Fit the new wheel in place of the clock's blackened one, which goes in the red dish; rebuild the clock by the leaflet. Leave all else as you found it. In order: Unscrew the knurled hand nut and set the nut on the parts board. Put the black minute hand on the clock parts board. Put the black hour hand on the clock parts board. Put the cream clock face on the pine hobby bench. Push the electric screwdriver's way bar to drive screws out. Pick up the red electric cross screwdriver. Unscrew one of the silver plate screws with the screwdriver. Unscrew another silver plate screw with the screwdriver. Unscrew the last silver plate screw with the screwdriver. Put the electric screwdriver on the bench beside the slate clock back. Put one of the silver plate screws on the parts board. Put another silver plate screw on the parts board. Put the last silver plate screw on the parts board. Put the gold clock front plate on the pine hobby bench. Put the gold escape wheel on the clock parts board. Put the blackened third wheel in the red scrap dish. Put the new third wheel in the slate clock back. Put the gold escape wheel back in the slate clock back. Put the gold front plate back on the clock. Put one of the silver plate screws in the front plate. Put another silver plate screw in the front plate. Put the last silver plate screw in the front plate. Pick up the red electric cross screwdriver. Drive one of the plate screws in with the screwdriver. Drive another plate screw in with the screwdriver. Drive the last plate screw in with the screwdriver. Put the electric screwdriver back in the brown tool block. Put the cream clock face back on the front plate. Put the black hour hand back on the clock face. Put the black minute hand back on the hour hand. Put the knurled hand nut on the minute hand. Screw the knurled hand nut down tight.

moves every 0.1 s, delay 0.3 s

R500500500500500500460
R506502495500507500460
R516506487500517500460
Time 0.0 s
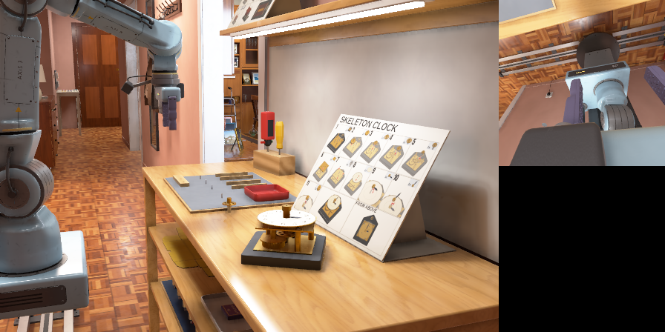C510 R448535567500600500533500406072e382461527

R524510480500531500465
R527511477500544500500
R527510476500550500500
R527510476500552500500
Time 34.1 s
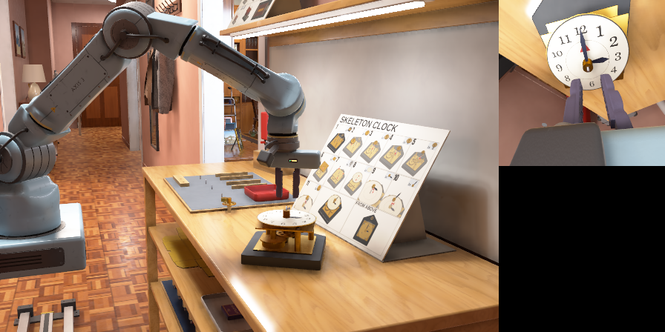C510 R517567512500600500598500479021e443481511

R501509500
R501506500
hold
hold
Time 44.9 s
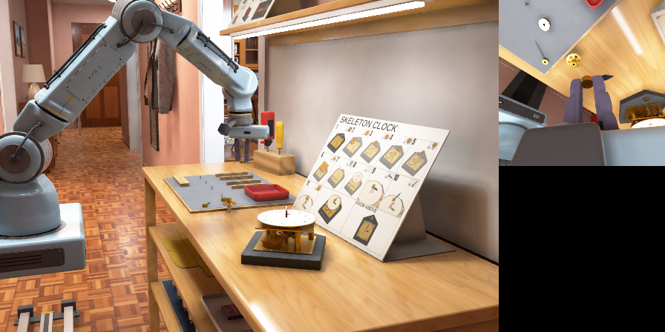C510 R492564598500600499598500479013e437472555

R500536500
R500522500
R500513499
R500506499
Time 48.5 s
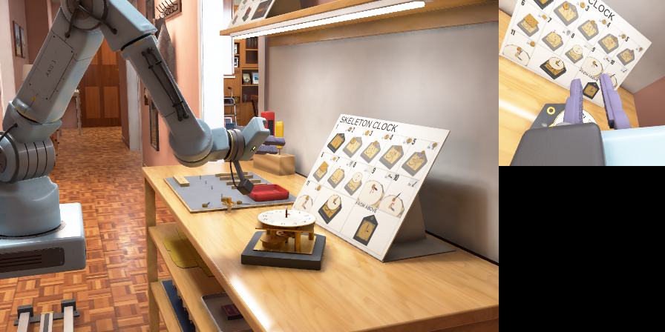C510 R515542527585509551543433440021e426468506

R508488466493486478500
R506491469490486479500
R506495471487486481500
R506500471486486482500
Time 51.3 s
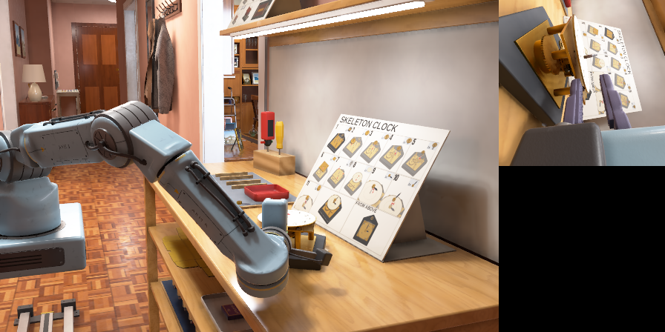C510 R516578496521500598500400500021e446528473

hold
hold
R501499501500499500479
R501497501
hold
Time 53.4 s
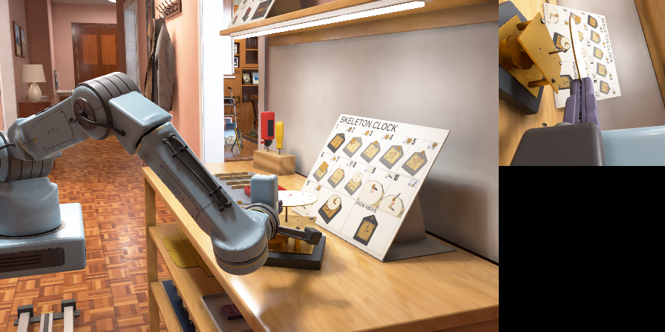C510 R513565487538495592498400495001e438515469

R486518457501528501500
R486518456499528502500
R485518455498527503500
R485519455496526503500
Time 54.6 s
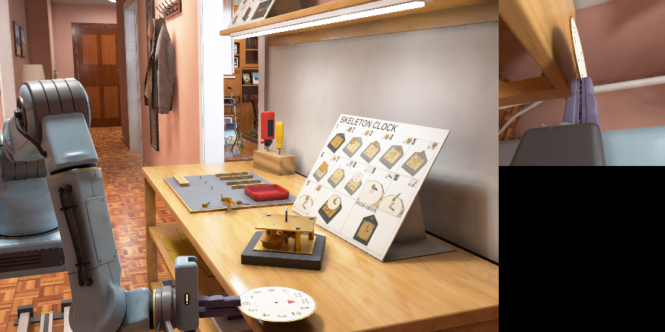C510 R496591436599500513500400500000e422517455

hold
hold
R500500500500500500540
R500500500500500500540
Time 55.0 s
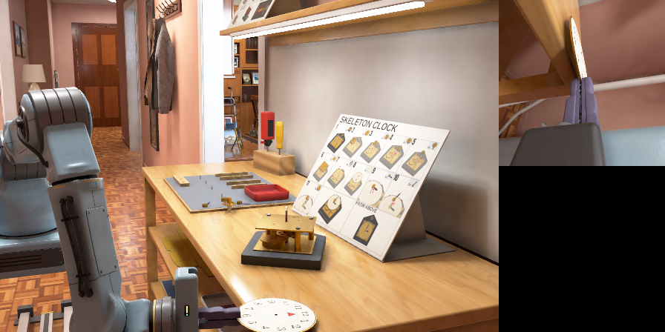C510 R496594436599500512500400500000e423520455

R500500500500500500540
R500500500500500500540
R500500500500500500528
hold
hold
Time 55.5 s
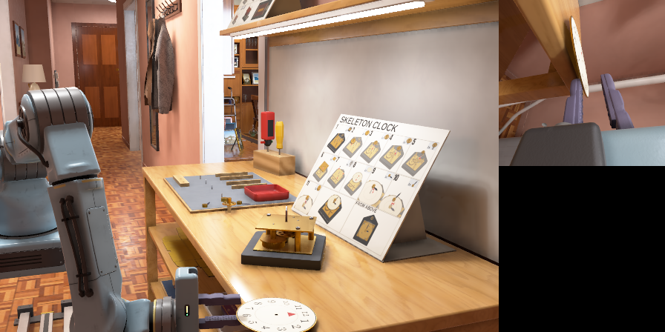C510 R496594436599500512501400500030e423520455

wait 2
R500501500
R498503500
R491503499
R484499498
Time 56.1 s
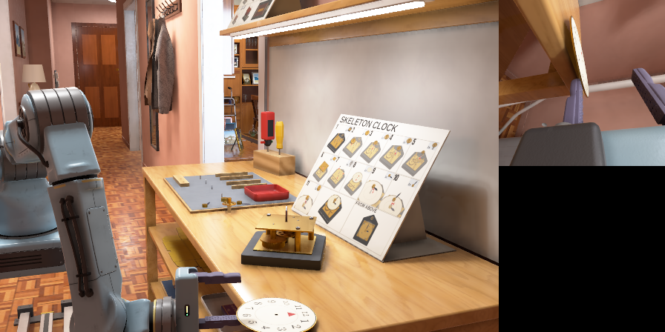C510 R496594436599500512501400500058e423520455

R487487498
R495474500
R501458504501501501500
R504447510503501502500
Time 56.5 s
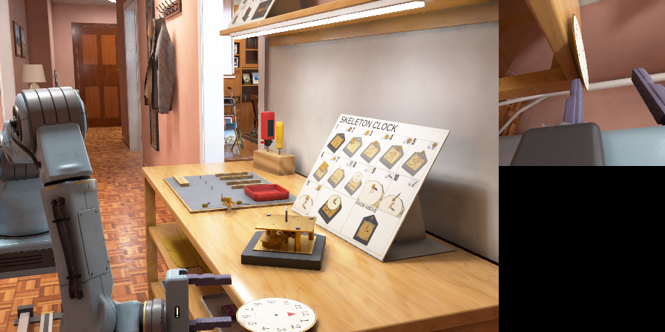C510 R492594435599501512501400500058e421520454

R509447525508500504500
R513459540513498508500
R518474553517498511500
R519489559519498512500
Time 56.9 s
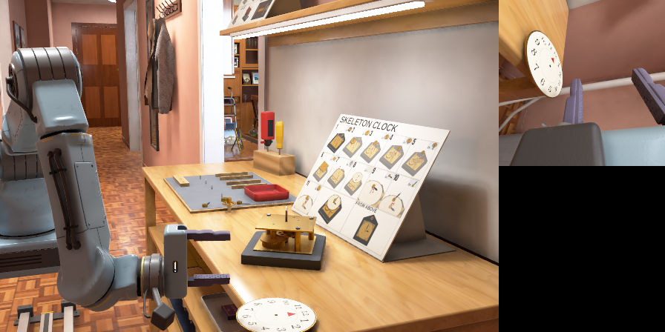C510 R493575438599502511503400496058e418504459

R520497561520498513500
R521498563521498514500
R520498564519499514500
R520498564518499513500
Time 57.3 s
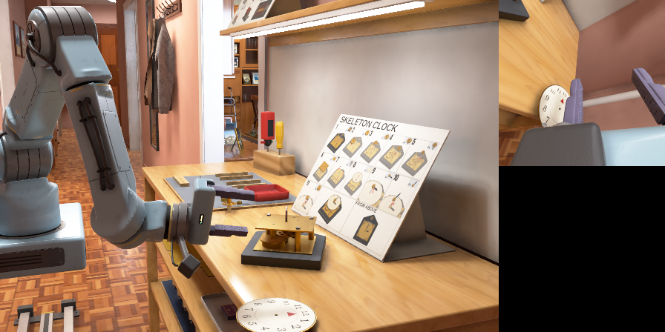C510 R500566462597515517519406471058e421486474

R520497562517500512500
R520498562516500512500
R519497563514500511500
R520497563514501511500
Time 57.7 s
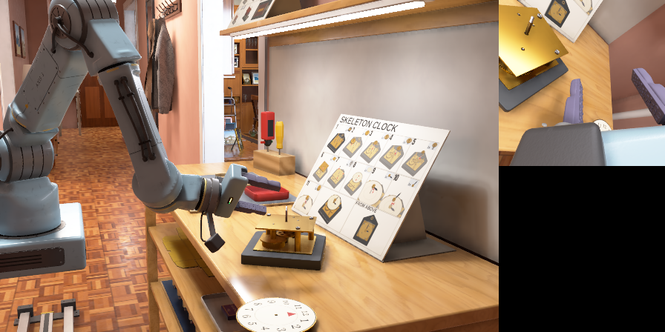C510 R509565489593528525537424447058e426478487

R520497563514501511500
R520497563513501510500
R520497562512502509500
R519497562512502508500
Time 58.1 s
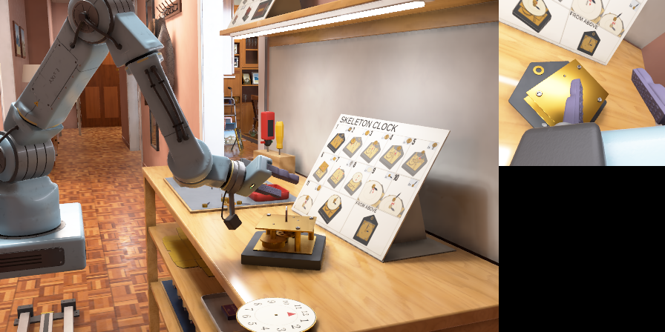C510 R517564517587538531548446431058e431474500

R519497562512503508500
R520497563512503508500
R520496563511504507500
R520496562511504506500
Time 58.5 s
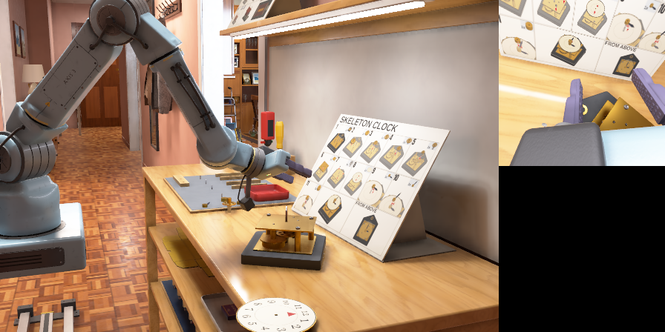C510 R526563543582543537552466422058e436474512

R520496562510504505500
R520496562510503504500
R519496563509502502500
R520496562508500501500
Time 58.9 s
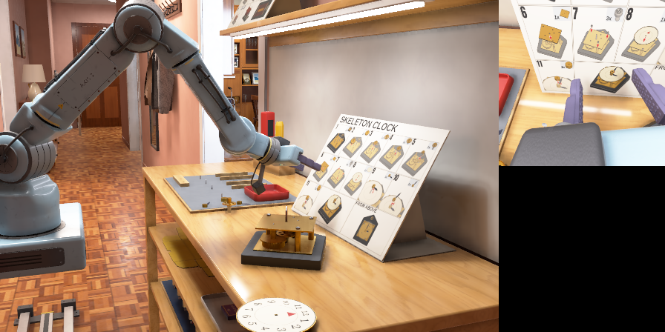C510 R534561571580545540550486415058e443477525

R518496558505498499500
R516497551503498499500
R511504536502498499500
R507511519501498499500
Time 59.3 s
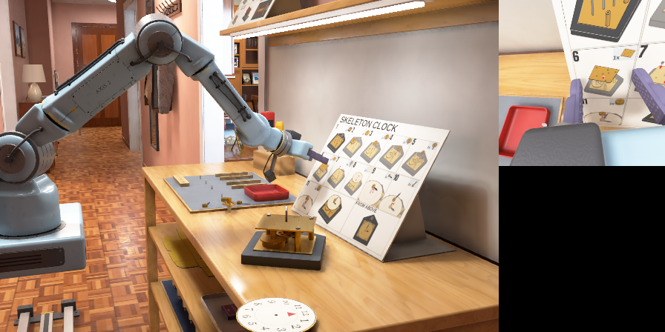C510 R543560598579542544549499413058e450483541

R503510506
R501504502
hold
hold
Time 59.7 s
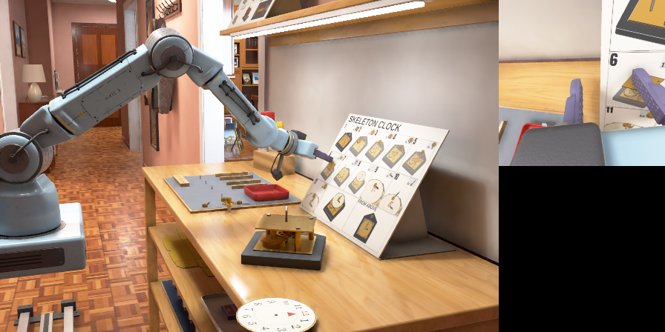C510 R547562611578540547552500414058e454490551

hold
hold
hold
R501501499
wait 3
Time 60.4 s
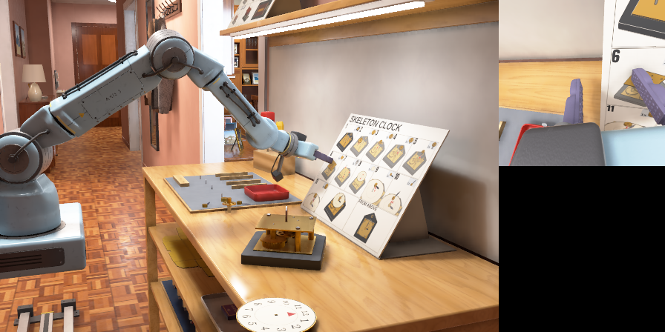C510 R547562611578540547552500414057e454491551

B500501500
B500507500
B500515500
B500524500
B501531500
B501539500
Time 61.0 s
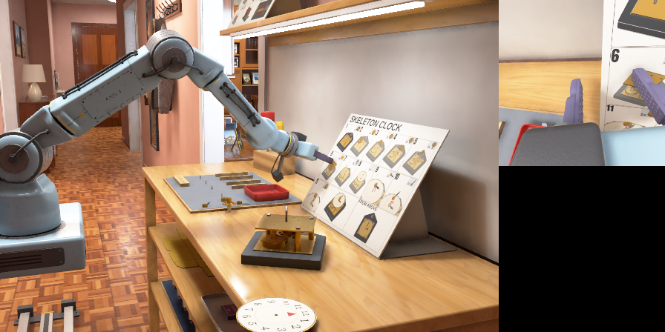C510 R547563612578540547552500414058e454491552

B500545500
R499499500 B500552500
B500556500
B500560500
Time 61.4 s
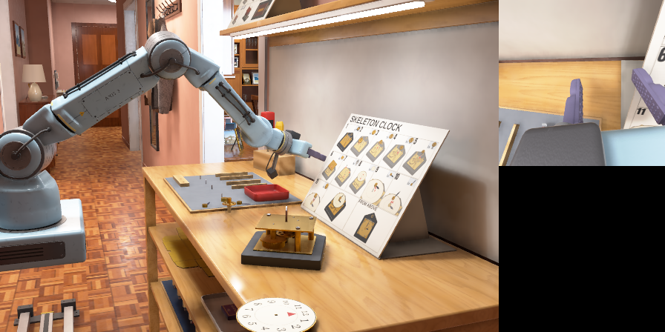C510 R544563624578540547552500414058e450491564

B500563500
B500567500
B501568500
B501568500
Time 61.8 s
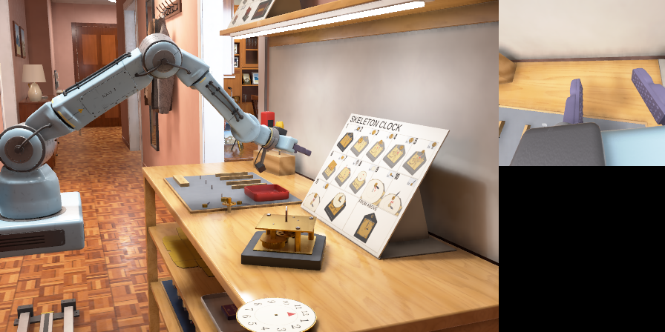C510 R535563647578540547552500414058e442491587

B500568500
B500568500
B500565500
B500562500
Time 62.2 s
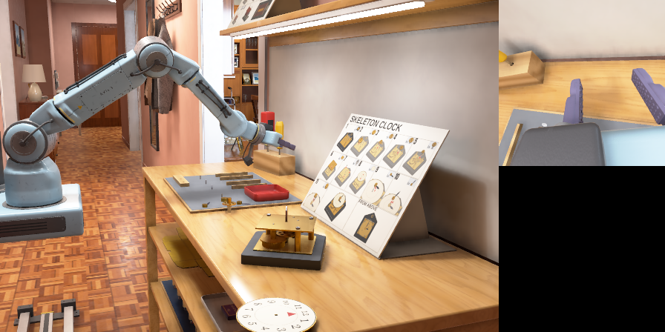C510 R526563675578540547552500414058e433491615

B500557500
B500552500
B501546500
B501540500
